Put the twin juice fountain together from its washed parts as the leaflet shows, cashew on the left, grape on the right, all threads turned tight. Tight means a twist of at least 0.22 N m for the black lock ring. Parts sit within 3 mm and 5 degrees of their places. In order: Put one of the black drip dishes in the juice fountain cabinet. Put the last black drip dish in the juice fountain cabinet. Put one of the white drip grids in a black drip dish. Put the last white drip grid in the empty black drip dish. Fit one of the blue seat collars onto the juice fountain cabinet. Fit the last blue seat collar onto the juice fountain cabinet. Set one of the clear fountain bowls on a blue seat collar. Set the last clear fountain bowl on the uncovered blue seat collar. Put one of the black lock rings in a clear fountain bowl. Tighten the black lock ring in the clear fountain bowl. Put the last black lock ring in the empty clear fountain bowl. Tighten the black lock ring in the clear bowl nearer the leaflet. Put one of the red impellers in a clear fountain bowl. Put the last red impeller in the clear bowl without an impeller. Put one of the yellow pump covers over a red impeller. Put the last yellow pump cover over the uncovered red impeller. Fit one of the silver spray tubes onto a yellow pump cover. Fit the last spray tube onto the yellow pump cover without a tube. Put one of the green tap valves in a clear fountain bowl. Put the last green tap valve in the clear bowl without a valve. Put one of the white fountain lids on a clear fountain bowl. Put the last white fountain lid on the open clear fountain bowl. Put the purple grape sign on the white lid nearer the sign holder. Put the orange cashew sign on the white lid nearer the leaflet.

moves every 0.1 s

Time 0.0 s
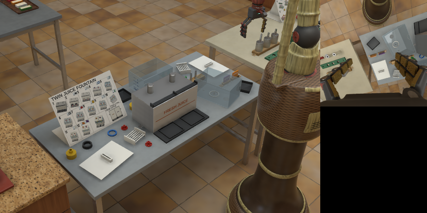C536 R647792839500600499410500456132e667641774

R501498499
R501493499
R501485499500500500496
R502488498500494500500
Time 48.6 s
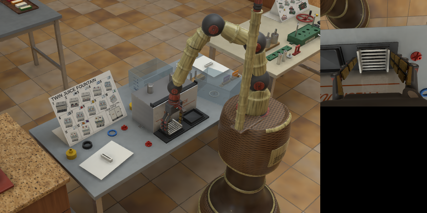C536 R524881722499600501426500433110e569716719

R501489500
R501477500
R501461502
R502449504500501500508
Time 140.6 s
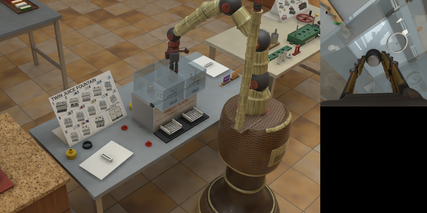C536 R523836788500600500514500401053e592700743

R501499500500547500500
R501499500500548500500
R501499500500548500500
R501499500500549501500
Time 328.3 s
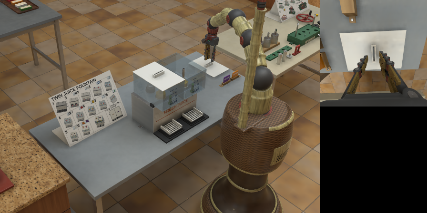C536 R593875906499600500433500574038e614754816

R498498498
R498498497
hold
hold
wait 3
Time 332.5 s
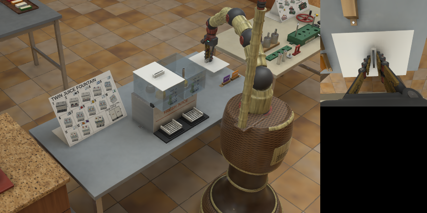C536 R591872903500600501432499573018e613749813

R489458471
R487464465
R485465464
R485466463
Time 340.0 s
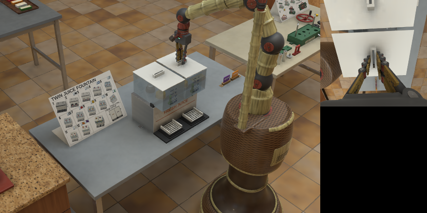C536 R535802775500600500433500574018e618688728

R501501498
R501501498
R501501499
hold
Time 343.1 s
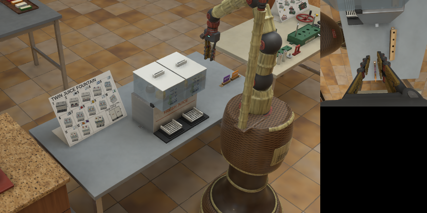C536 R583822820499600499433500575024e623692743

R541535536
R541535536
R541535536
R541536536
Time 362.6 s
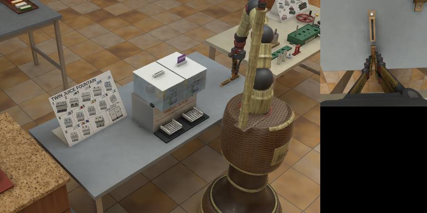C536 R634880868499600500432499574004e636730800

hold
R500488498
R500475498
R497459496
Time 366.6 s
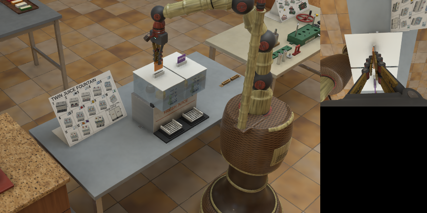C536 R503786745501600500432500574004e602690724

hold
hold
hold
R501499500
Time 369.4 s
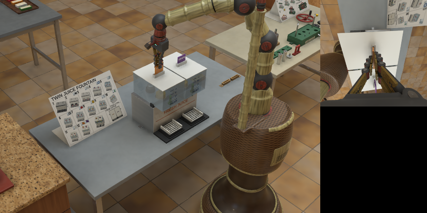C536 R503790744499599515432489573004e603690721

R502499498499500500500
R501499500497500500500
R501499502494500500500
R501500503494500499500
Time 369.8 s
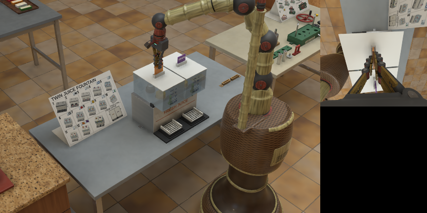C536 R503790744500600509433493574004e603690722

R501500503494500499500
R501500502495500500500
R501499503495500501500
R502499503496500501500
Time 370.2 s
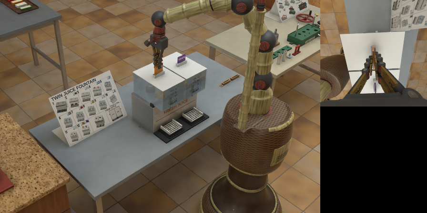C536 R503791745500600501433499574004e602690724

R502500502497500501500
R502501501498500500500
R501501500
R501501500
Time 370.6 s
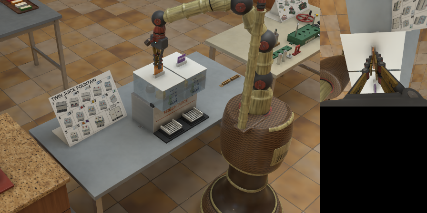C536 R502792745500600499433501574004e601691725

R502502501
R503503501
R502504500
R501504500
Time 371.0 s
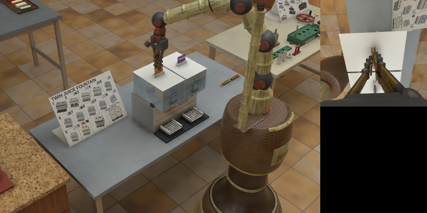C536 R503794746500600499433501574004e601691725

R501503500
hold
hold
R502498500
hold
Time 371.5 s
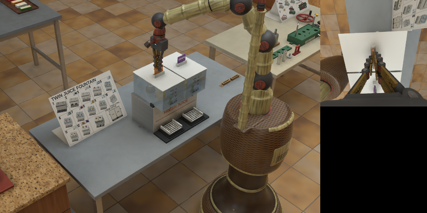C536 R503795746500600499433501574004e600691725

hold
hold
R501498500500500500510
R501498500500500500509
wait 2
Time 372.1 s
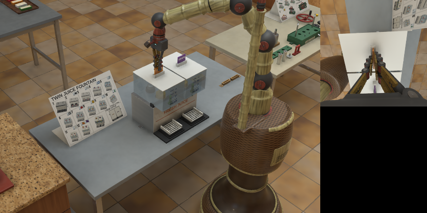C536 R503795746500600499433501574004e600691725

hold
hold
hold
hold
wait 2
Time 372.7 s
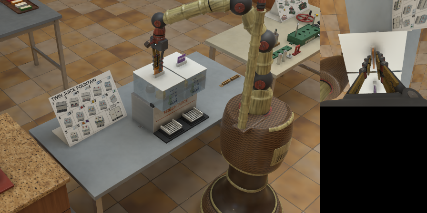C536 R503795746500600499433501574015e600691725

R502492500
R503483499
R504469499
R508460498500500500540
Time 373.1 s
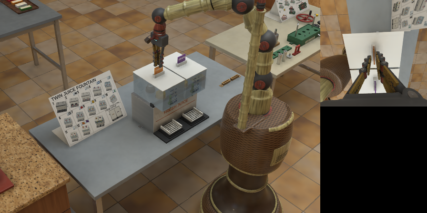C536 R503786745500600499433501574015e602690724

R523462495500500500540
R539471491500500500540
R549480488501500500540
R550488487501500500540
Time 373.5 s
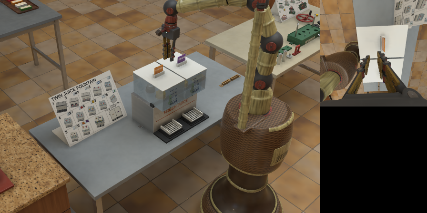C536 R519775741499600500433499574029e619685721

R544494489500500500540
R536497491500500499537
R526498494
R518498496
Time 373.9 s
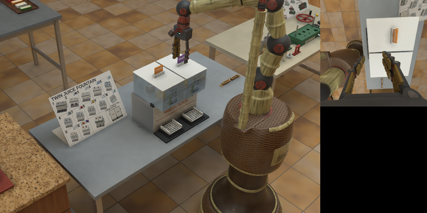C536 R533774738499600501432499574065e634684717

R510499498
hold
R502499500
hold
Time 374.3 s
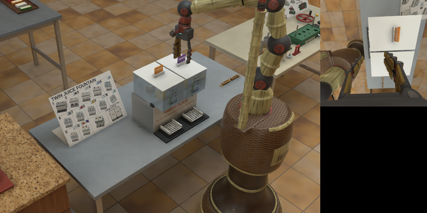C536 R534774738500600500433499574070e635684717

hold
hold
hold
hold
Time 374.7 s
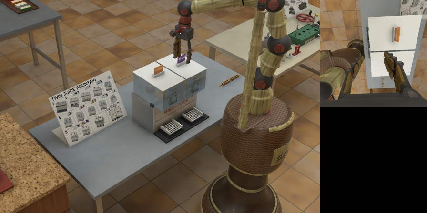C536 R534774738500600500433500574070e635684717

hold
hold
hold
hold
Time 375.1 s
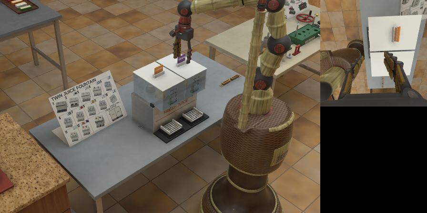C536 R534774738500600500433500574070e635684717

done
